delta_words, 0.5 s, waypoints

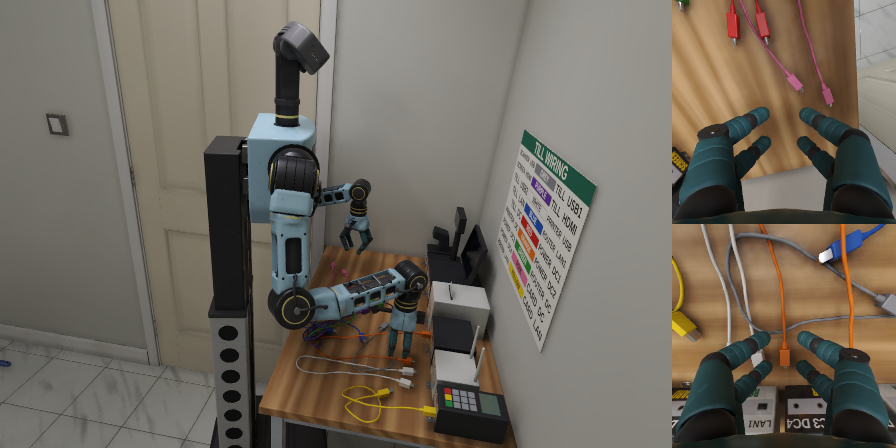R 214 751 876, -1 100 -1, 19 1 98, 27, tips 19 -21 131, 19 22 131, -19 22 131, -19 -21 131. L 112 696 1338, 0 100 0, -89 0 46, 30, tips 18 23 131, 19 -23 131, -19 -23 131, -19 23 131. Base. Camera 798, 2 41 91, 100 -6 0

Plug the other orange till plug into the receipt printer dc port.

R right 2 down 30 tipaway 0 open 1t500500500i500500500m500500500r500500500 L left 1 close 1t500500501i500500500m500499499r500501499 B501500500
